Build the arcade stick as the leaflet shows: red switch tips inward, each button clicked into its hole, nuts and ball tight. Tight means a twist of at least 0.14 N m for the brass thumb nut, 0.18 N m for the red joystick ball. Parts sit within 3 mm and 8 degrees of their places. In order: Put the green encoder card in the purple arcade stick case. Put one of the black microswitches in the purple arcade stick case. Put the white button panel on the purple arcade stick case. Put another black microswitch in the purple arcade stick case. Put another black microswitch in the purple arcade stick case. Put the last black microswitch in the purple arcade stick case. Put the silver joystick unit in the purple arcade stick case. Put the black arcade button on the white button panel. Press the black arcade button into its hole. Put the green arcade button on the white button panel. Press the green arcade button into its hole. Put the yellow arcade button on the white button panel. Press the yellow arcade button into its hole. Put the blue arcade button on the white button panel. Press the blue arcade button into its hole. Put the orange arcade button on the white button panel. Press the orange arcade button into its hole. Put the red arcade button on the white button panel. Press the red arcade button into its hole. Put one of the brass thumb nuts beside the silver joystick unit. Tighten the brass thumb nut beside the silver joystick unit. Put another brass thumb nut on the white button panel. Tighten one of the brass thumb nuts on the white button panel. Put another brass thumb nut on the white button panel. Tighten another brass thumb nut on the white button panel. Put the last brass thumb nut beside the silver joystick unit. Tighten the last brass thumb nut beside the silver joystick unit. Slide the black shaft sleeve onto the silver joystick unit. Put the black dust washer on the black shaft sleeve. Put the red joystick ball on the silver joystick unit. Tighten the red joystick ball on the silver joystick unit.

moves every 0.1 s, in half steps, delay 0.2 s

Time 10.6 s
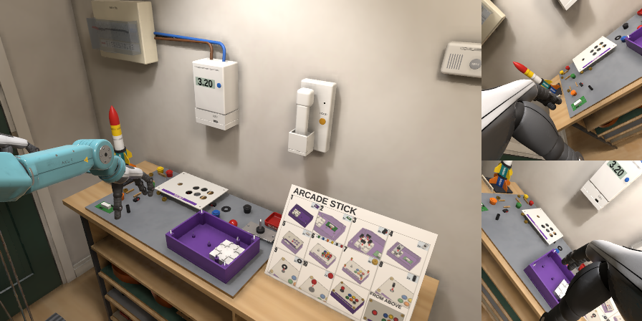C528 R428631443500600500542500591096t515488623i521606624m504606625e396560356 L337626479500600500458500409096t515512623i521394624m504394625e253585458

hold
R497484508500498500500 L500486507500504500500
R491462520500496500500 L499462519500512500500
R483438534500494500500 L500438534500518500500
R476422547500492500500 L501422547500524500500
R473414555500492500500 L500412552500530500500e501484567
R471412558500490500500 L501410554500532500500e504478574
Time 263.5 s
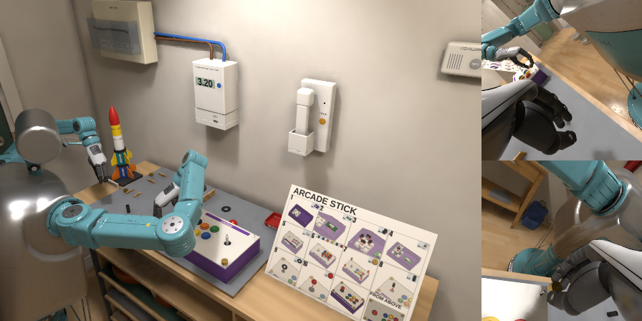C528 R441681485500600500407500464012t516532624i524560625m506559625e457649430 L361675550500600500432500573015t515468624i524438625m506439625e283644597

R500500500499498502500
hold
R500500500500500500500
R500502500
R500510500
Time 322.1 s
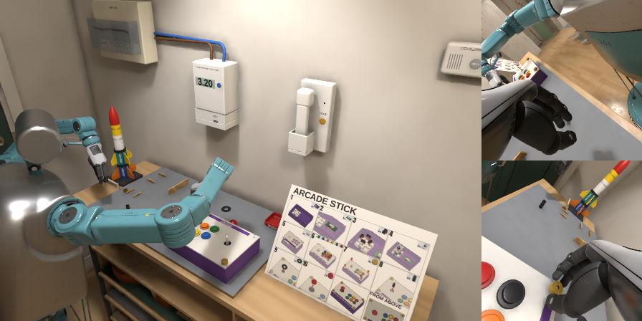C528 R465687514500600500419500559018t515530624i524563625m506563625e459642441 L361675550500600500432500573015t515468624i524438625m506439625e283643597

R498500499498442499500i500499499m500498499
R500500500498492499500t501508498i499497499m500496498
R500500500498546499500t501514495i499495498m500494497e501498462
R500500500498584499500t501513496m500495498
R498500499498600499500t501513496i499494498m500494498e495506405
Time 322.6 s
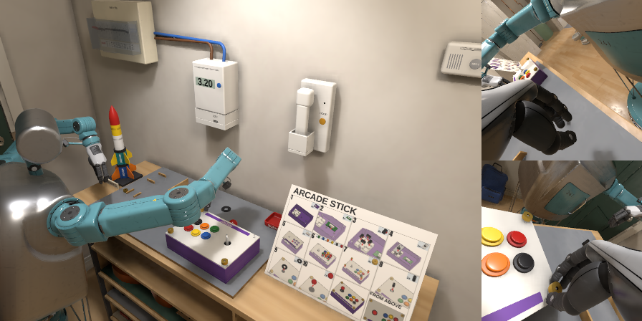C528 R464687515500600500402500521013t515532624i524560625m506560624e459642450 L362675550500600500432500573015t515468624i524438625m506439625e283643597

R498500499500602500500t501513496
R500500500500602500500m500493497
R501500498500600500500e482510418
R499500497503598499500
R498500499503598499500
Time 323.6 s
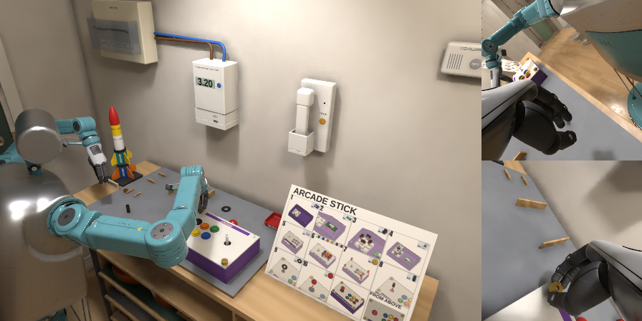C528 R464687515499600500537500593013t515532624i524560624m506560625e454646420 L361675550500600500432500573015t515468624i524438625m506439625e283643597

R500500500498604496500
R500502500499604497500t502511497e515456587
R501500498499602497500
R501500498498602499500e502456600
R500500500496604500500
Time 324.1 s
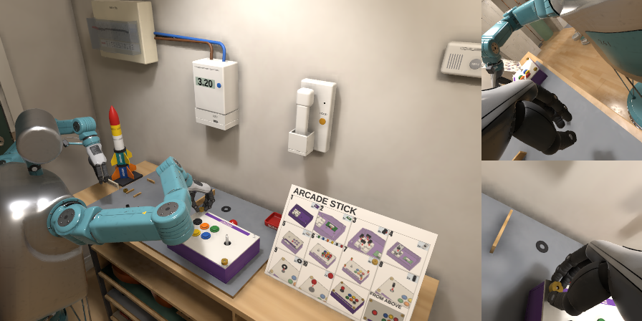C528 R464687515499600501597500525013t515532624i524560625m506561625e457636438 L361675550500600500432500573015t515468624i524438625m506439625e284644597

R500500500496602500500e487462599
R500500500498594499500t501509498i499496499m500495499e479456580
R498498499499560497500t500503500i500499500m500498500
Rt500499500i500501500m500501500
R501502498t500499500i500501500m500501499
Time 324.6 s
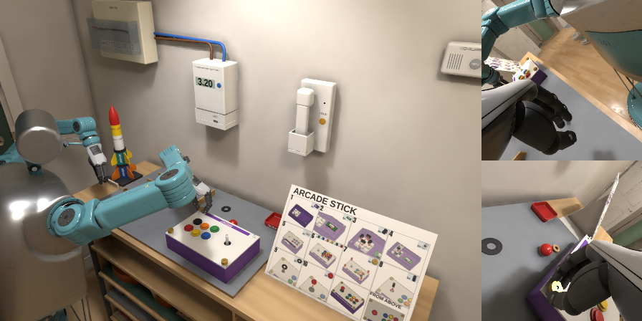C528 R464687515500600500580500440013t516532624i524560625m507560625e454626460 L361675550500600500432500573015t515468624i524438625m506439625e284644597

Rt500498499i500502499m500502499
Rt500498500i500502500m500503500
Rt500498500i500502500
R500500500500492500500
R500500500500454500500i500502500m500502500e502496469
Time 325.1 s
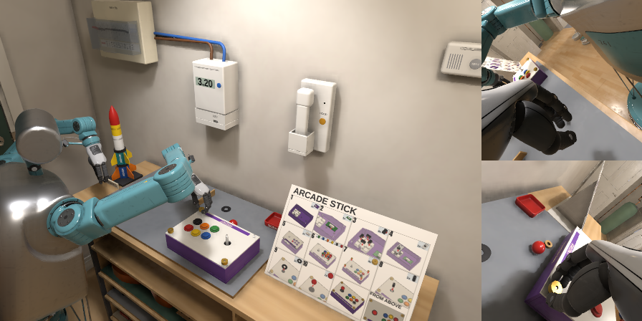C528 R464687514500600500578500437019t516529624i524563625m507563625e454626460 L361675550500600500432500573015t515468624i524438625m506439625e284644597

R500498500500412500500i500502500m500502500
R500498500502392501500t500499500i500502500
R500500500502388501500
R500500500500388500500i500501501m500501501
R500500500500388500500
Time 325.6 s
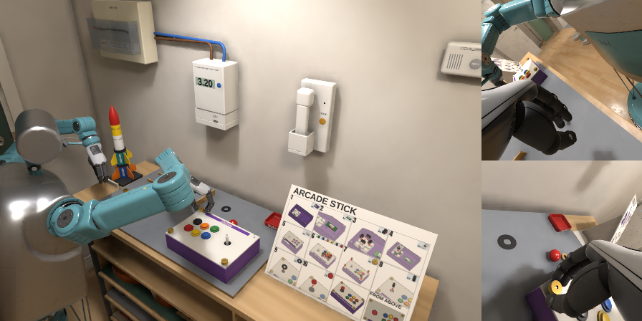C528 R464687515500600500600500497023t515528624i524566625m507566625e456631442 L361675550500600500432500573015t515468624i524438625m506439625e283644597

R500500500502390501500
R501500498502392501500
R501500498502398501500
R502498501502402501500
R502500501502406501500
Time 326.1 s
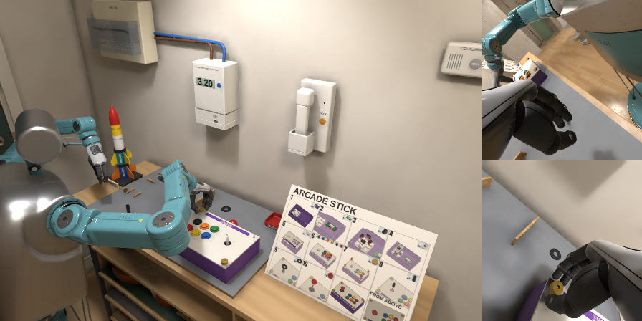C528 R464687514500600499555501583024t515527624i524566626m507567626e454645420 L361675550500600500432500573015t515468624i524438625m506439625e283644597

R502500501502406501500
R503500499500404500500
R503498499500398500500
R500500500500390500500t500502501i500496500m500496500
R499500502500386500500t500504501i500494500m500494500
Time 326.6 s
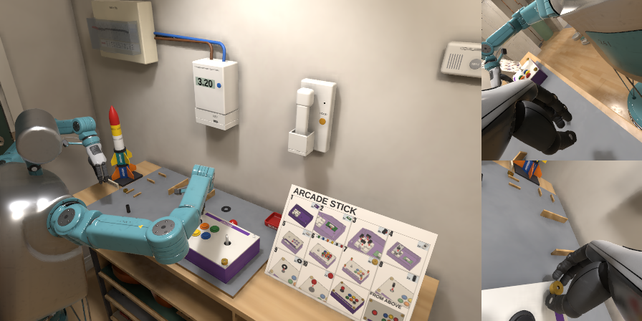C528 R464687514500600500471500596024t515527624i524566626m507567626e456645426 L361675550500600500432500573015t515468624i524438625m506439625e283644597

R499500502500386500500t500505500e517484604
R499500502500386500500t500503499m500498499
R500500500498398499500t500507498i499496499m500497498e502490600
R500500500498438499500t499503500i500499500m500498500
R500500500498486499500t499504499i500498499m500498500
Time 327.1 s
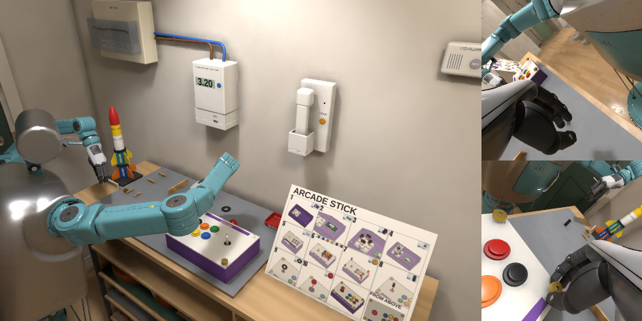C528 R464687514500600501403499524016t516530625i524561626m507562625e459642451 L361675550500600500432500573015t515468624i524438625m506439625e284644597

R498500499498540499500t499508498i499496499m499497499
R500500500498582499500m499496498e500502424
R500500500498600499500t499507498i499497499m500497499
R500500500500602500500t500506498
R500500500500602500500t501505498i500498499m500498499e484512408
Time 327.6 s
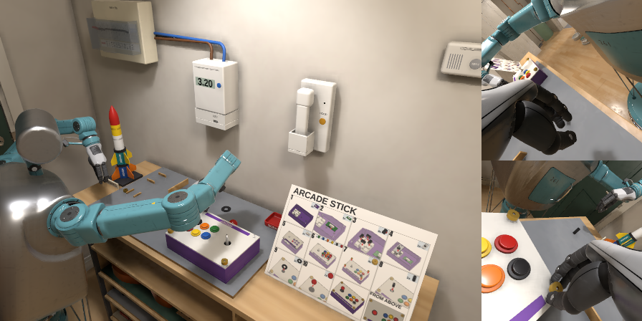C528 R464687514500600500411500545014t515531624i524560626m506561625e459642441 L361675550500600500432500573015t515468624i524438625m506439625e284644597

R500500500500600500500t501505499
R500500500502598501500m500497499
R500500500502598501500t501508498i499496499m500495498
R501500498500598500500
R501500498500598500500
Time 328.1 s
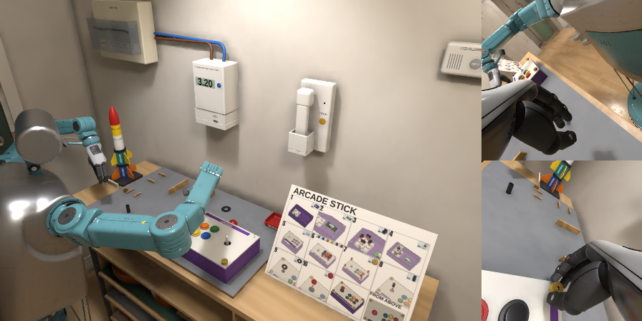C528 R464687514500600499482501598014t515531624i524560625m506562625e454646421 L361675550500600500432500573015t515468624i524438625m506439625e283644597

R500500500500600500500t501506498e498488503
R500500500500602500500
R501500498500602500500e512464548
R501502498500602500500t502506499
R501500498498604499500e513448586
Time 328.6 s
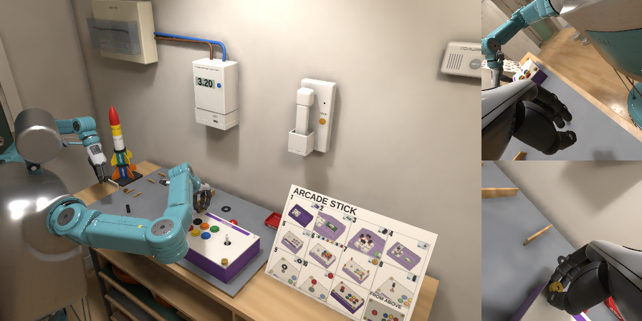C528 R464687515499600500567500574013t515532624i524560625m506562625e455642425 L361675550500600500432500573015t515468624i524438625m506439625e283644596

R501500498498604499500
R501500498498602499500
R501500498498602499500e498470600
R498500499497602501500t500506498m500497499e489466595
R498500499498598499500t500505498i499497499m500498499e484468585
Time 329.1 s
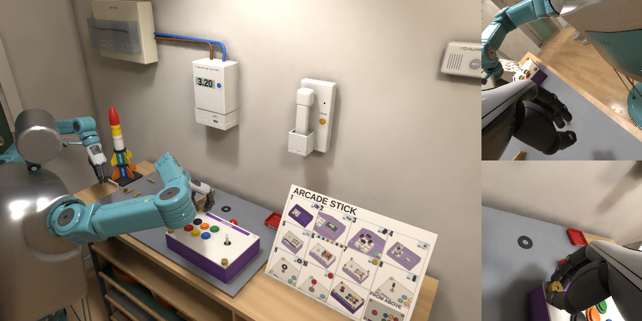C528 R464687515500600501599500489014t516531624i524560625m506561625e457632449 L361675550500600500432500573015t515468624i524438625m506439625e283644597

R498500499498564499500t500502500i500499500m500499500
R498500499500524500500t500499500i500501500m500501500
Rt500499500i500501500m500501500
R501500498t500498500i500502500m500502500
Rt500498500i500502500m500503500
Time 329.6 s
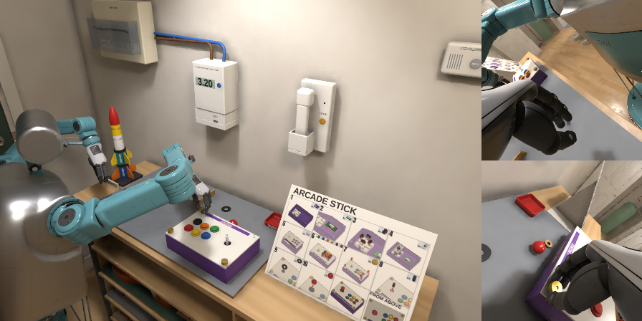C528 R464687514500600500577500437016t516530625i524561626m507561625e455628460 L361675550500600500432500573015t515468624i524438625m506439625e284644597

R500500500t500496500i500504500m500504500
hold
Rt500499500i500503500m500502500
R500500500500494500500t499500500
R500500500500458500500m500501500
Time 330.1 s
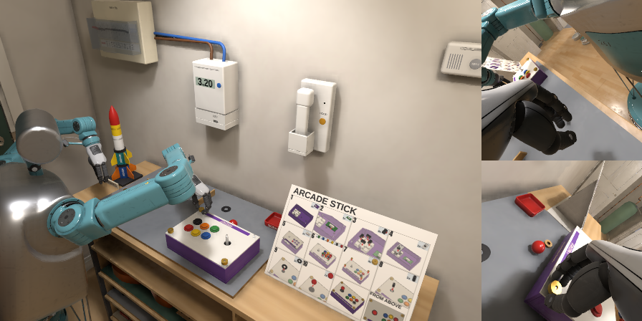C528 R464687514500600500578500437024t516526624i524565626m507566625e455628460 L361675550500600500432500573015t515468624i524438625m506439625e284644597

R502500501500416500500i499500500e507502431
R500500500500392500500
R498500499500388500500
R500500500502388501500
R502500501502388501500e492550389
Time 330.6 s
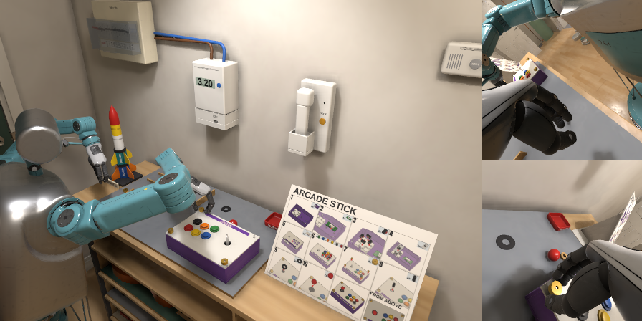C528 R464687514500600499600500495025t515526624i524566626m507567625e456631443 L361675550500600500432500573015t515468624i524438625m506439625e283644597

R500500500502388501500
R500500500502392501500
R501500498502398501500
R503498499502402501500
R502498501502406501500
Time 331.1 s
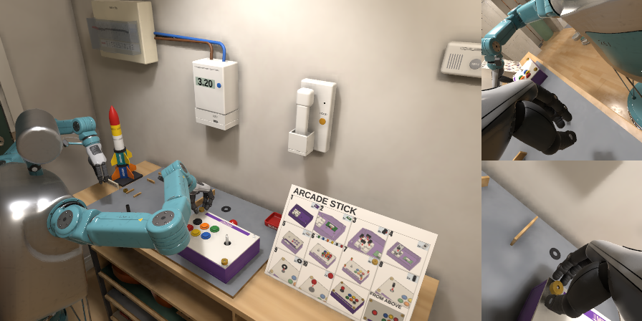C528 R464687514500600499557500582025t515526624i523566626m507567625e454644420 L361675550500600500432500573015t515468624i524438625m506439625e284644597

R502500501502406501500e504496514
R502500501500404500500
R502500501500400500500
R500500500500396500500t500503500i500497500m500498500
R500500500500390500500t500506500i500494500m500495500
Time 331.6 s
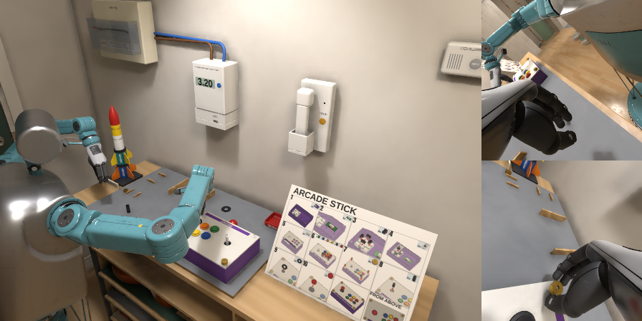C528 R464687514500600500473500596025t515526624i523566626m507567625e455644425 L361675550500600500432500573015t515468624i524438625m506439625e283644597

R499500502500388500500
R499500502500386500500t500501500i500498500m500499500
R500500500500392500500t500504499i500497499m500499499e504488606
R498500499498428499500t500509497i499495498m500497498
R498500499498476499500t500512496i499494498m499495498
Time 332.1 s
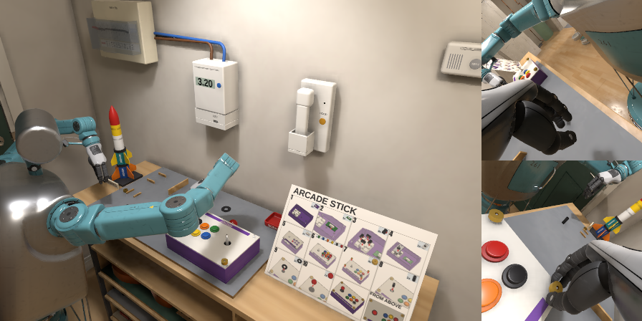C528 R464687515500600501402499518016t516530625i524561626m507563625e459641451 L361675550500600500432500573015t515468624i524438625m506439625e284644597

R500500500498532499500t500512496
R500500500498576499500t500514496i499494498m500495499
R498498499498596499500i499493498e495504405
R498498499500602500500
R500500500500602500500t502512496i499494498
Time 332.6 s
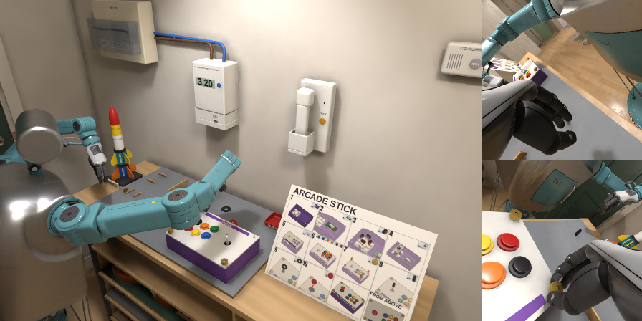C528 R464687514500600500409500542013t515532624i523560625m506561624e459642442 L361675550500600500432500573015t515468624i524438625m506439625e283644597

R500500500500602500500t503511497i499495498
R500500500501600498500t503510497m499496498
R500500500503598499500t502509498i499496499
R500500500502596501500m500497499
R500500500501596503500m500497499e492496482 Le500498500
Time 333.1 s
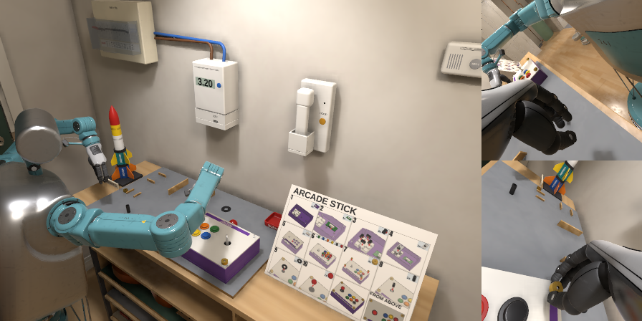C528 R464687514501600499479501598013t515532624i524560625m506561624e454646422 L361675550500600500432500573015t515468624i524438625m506439625e283644597

R500500500500598500500
R500500500500598500500t502508498
R500500500500600500500t502507498
R500500500500602500500t502506498e514456564
R503500499500602500500
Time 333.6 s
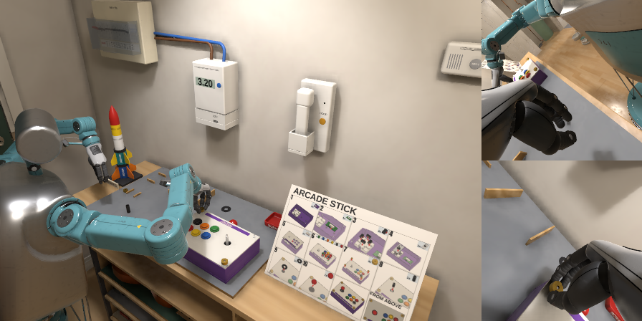C528 R464687514500600500563500578013t515533624i524561625m506562625e455642424 L361675550500600500432500573015t515468624i524438625m506439625e283644597

R501500498500602500500i499496499m500497499
R500500500500602500500e504458601
R500500500498602499500
R501500498498602499500t501508498i499495498e493472597
R501500498498602499500m500497499e484466588
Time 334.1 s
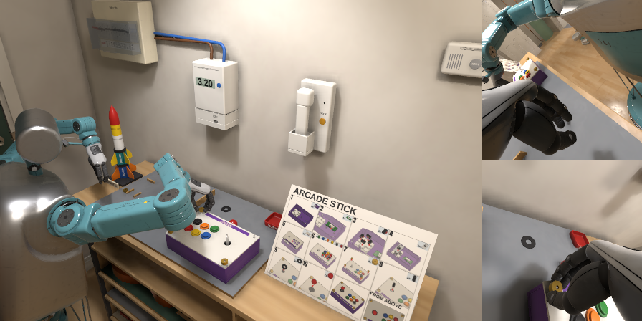C528 R464687515500600501600500495014t516532624i524561626m506561625e457631447 L361675550500600500432500573015t515468624i524438625m506439625e283644597

R500500500498576499500t500504499i500498499m500498499
R500498500500536500500t500501500i500501500m500501500
Rt500499500i500502500m500502500
Rt500498500i500502500m500502500
R500500500t500498499i500503500m500503500
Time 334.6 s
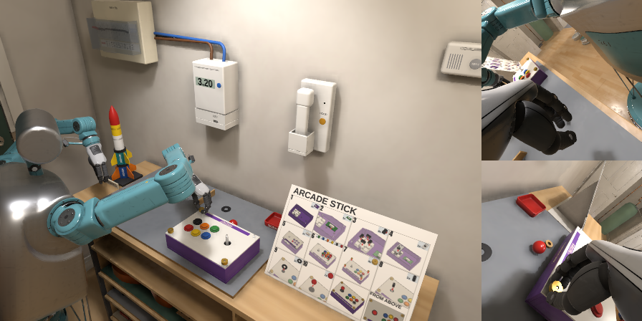C528 R464687515500600500577500436015t516531624i524561625m506561625e454627460 L361675550500600500432500573015t515468624i524438625m506439625e284644597

Rt500497499i500503500m500503500
Rt500498500
Ri500503500m500502500
Rm500502501
hold
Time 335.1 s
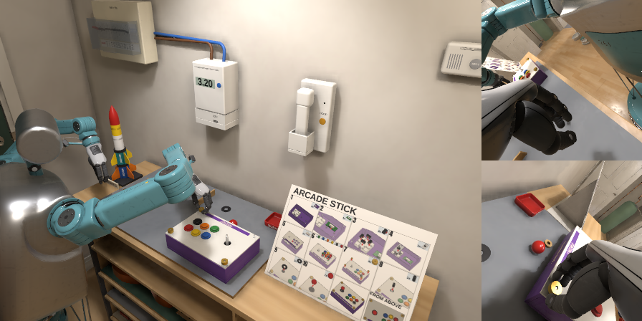C528 R464687515500600500578500437023t516527624i524566625m506566625e454627460 L361675550500600500432500573015t515468624i524438625m506439625e283644597

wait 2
R500500500500492500500
R500500500500454500500e504498465
R500500500500414500500
R499500497500396500500
R500500500500392500500e506528397
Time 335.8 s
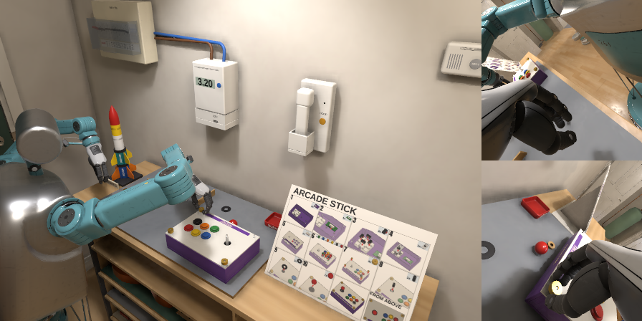C528 R464687515500600500594500465024t516527624i524567625m506567625e455628453 L361675550500600500432500573015t515468624i524438625m506439625e283644597

R500500500502392501500
R498500499502392501500
R500500500502392501500e488554408
R500500500500392500500
R500500500502398501500
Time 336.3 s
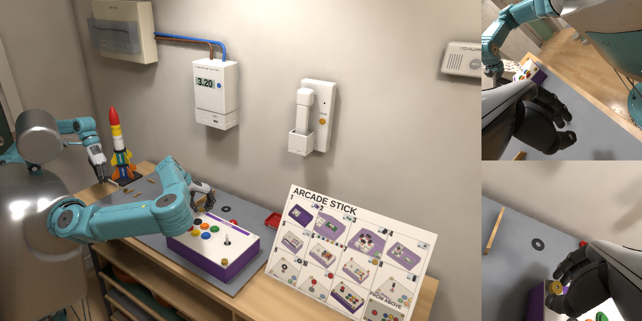C528 R464687514500600499585500552024t516527624i524567625m506567625e455639427 L361675550500600500432500573015t515468624i524438625m506439625e283644597

R503502499502404501500
R503500499502406501500
R502500501502406501500
R502500501500404500500
R502500501500400500500
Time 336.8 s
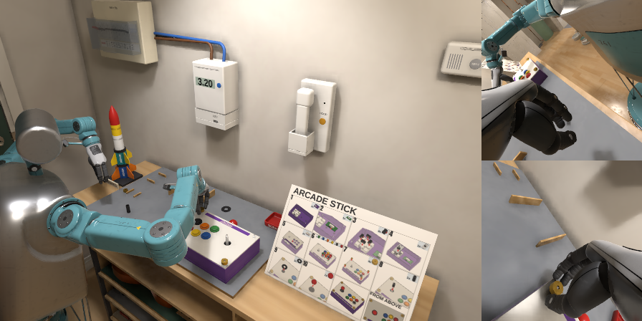C528 R464687514500600500502500600024t516527624i524567625m506567625e454645420 L361675550500600500432500573015t515468624i524438625m506439625e283644597

R500500500500396500500
R500500500500394500500
R499500502500392500500e517480595
R499500502500392500500
R500500500498392499500
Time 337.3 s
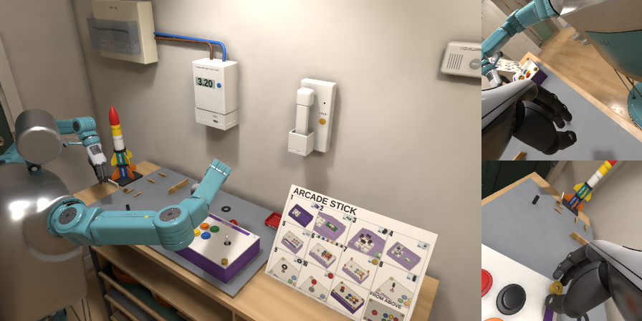C528 R464687514500600500426500567024t516527624i524567625m506567625e458642438 L361675550500600500432500573015t515468624i524438625m506439625e283644597

R498500499498390499500e497484606
R500500500498406499500
R500498500498448499500
hold
hold
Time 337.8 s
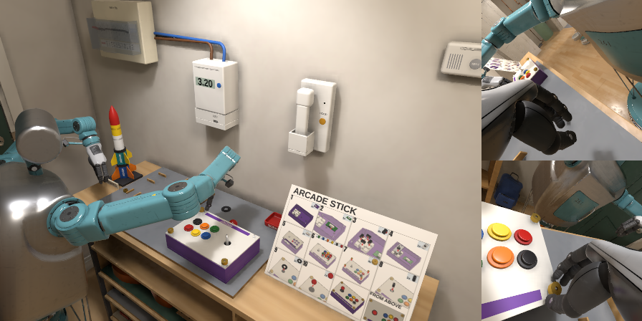C528 R464687515499600501401500483024t516527624i524567625m506567625e458639460 L361675550500600500432500573015t515468624i524438625m506439625e283644597

R500500500t500504500i500496500m500495500
Rt500505500
Ri500496500m500495500
Rt499499500i500495500m500495500
Rm500495500
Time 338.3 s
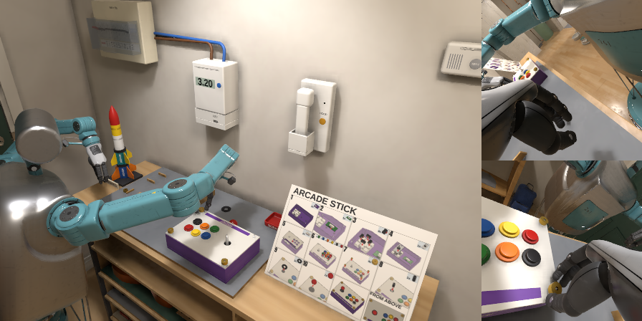C528 R464687515500600500402500481018t516530624i524564625m506563625e458639461 L361675550500600500432500573015t515468624i524438625m506439625e283644597

Ri500495500m500499500
Ri500495500
Rt500503500i500499500m500497499
Rt501513497i499495498m500492497
Rt502521494i498491496m499489495
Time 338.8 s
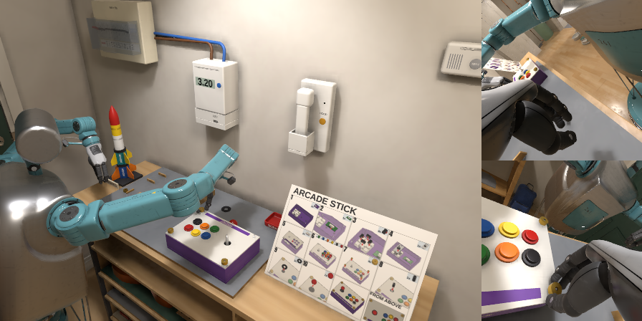C528 R464687515500600500402500481015t515529624i524559626m506560626e458639461 L361675550500600500432500573015t515468624i524438625m506439625e283644597

R500500500500514500500t502519494
R500500500500552500500t502519494i498490497m499488495
R501500498500584500500m500489496e506500425
R501500498500596500500t502520493i498490496
R501500498500598500500t503523492i497489495m499488494
R501502498500598500500t504525491i497488495m499486493e493508404
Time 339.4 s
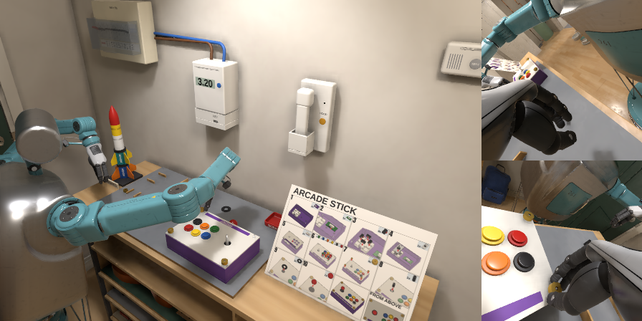C528 R464687515501600500405501532012t514531624i525558625m506558626e459640447 L361675550500600500432500573015t515468624i524438625m506439625e283644597

R501500498500598500500t504526490i497487495
R499500497502598501500m500486493
R499502497502598501500
R499502497502596501500
R499502497500594500500
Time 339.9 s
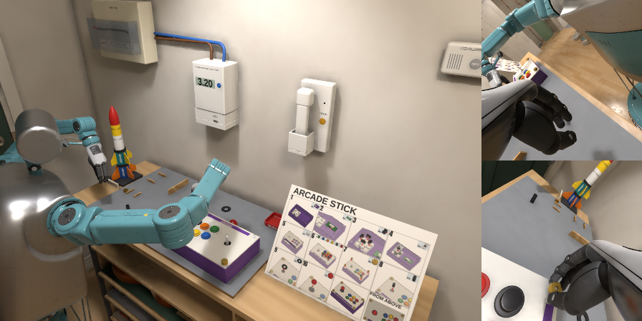C528 R465687515501600500466500594011t514532624i525558625m507558626e455643425 L361675550500600500432500573015t515468624i524438625m506439625e283644597

R497502498500594500500
R497502498500594500500
R497502498500596500500t506525490
R498502499500596500500
R498500499500586500500e510464543
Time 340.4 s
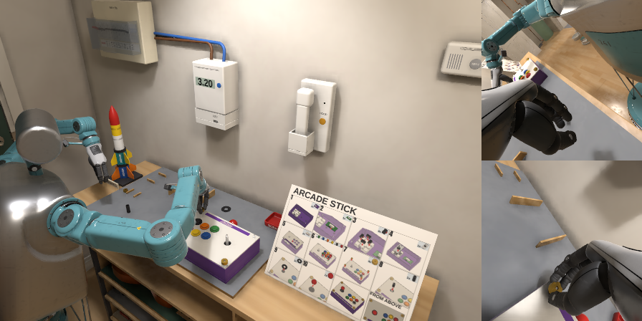C528 R464687515500600500542500591010t513532624i525558625m507559626e454645420 L362675550500600500432500573015t515468624i524438625m506439625e283644597

R498500499500576500500
R498500499498572499500
R498500499498572499500
R499502497498572499500t508525490m498483491
R499500497498566499500e502468565
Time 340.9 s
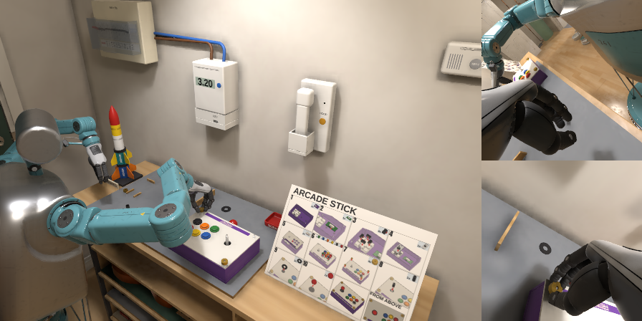C528 R464687515500600501592500538011t513533624i525557625m507560626e456636434 L361675550500600500432500573015t515468624i524438625m506439625e283644597

R499500497498540499500
hold
Rt511524491i495486494m501486494
R500500500499502502500
hold
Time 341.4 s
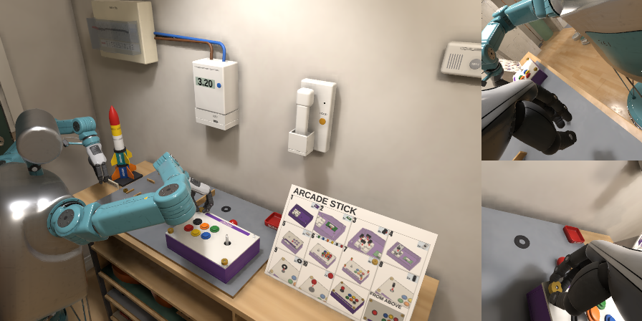C528 R464687514501600501600499502009t511533623i526558625m505557625e457632443 L361675550500600500432500573015t515468624i524438625m506439625e284644597

hold
R499500502500526500500
R499500502500550500500
R497500505500560500500
R497500505500558500500t512525490i497484493m498488493e494484554
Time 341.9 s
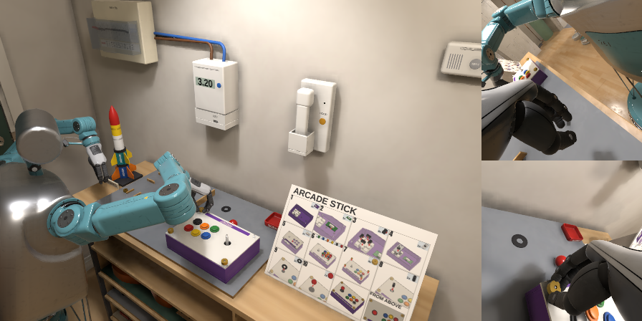C528 R465687514500600500599500489010t512532624i523559626m507556625e457631447 L362675550500600500432500573015t515468624i524438625m506439625e284644597

R497500505500538500500
hold
hold
Rt514524490i498481492m500492496
R500498507t511518494i499486495m500494497
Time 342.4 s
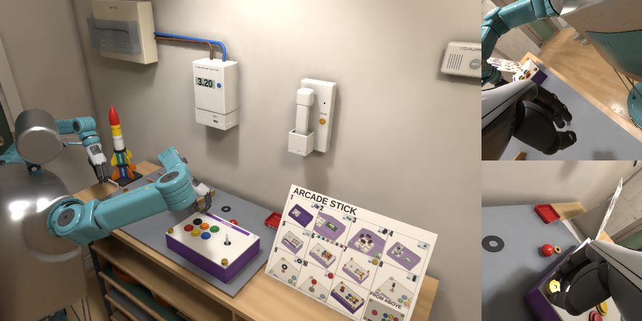C528 R464687514500600500590500457007t511534623i523560626m506553623e456629454 L361675550500600500432500573015t515468624i524438625m506439625e283644597

Rt504506498i499495498m500498499
Rt499499500i499501500m499500500
Rt500499500i499501500m500501500
Rt501498500i499502500m500501499
Rt501498500i499502500m500502499
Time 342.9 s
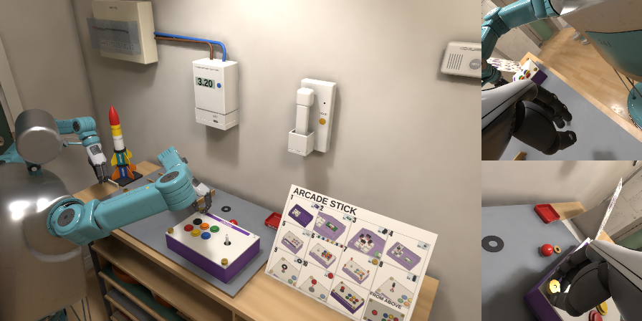C528 R464687514500600500590500457011t510532623i524562626m506555624e456629455 L361675550500600500432500573015t515468624i524438625m506439625e283644597

Rt502494500i499505500m500507500
Rt503494501i500505500m500511501
Rt503497501i500503500m500512501
Rt503500501i501500500m500507501
R500496500m500501501
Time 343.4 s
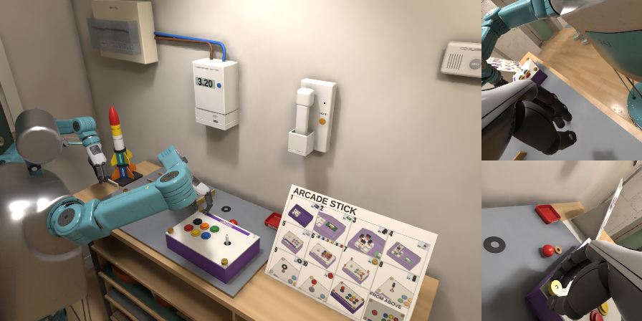C528 R464687515500600500591500458026t513526624i523568626m506566625e456629455 L361675550500600500432500573015t515468624i524438625m506439625e283644597

R501478498500498500500
R498458496500494500500m500498500e493478489
R494456490500482500500e492476474
R490462485500470500500
R488472481500464500500
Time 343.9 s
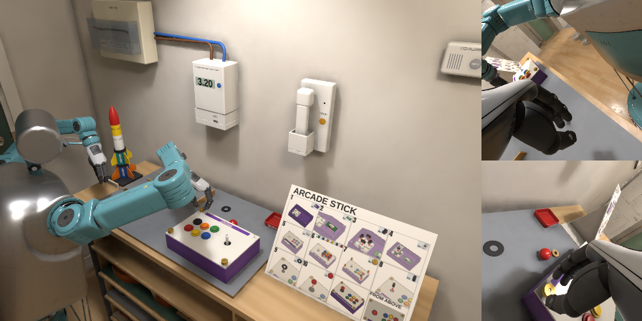C528 R464680514500600500593500463025t515527624i524567626m506567625e455626452 L361675550500600500432500573015t515468624i524438625m506439625e283644597

R488474481500464500500
R488476481500464500500
R489476482500464500500
R489476482500464500500
R488476481500464500500
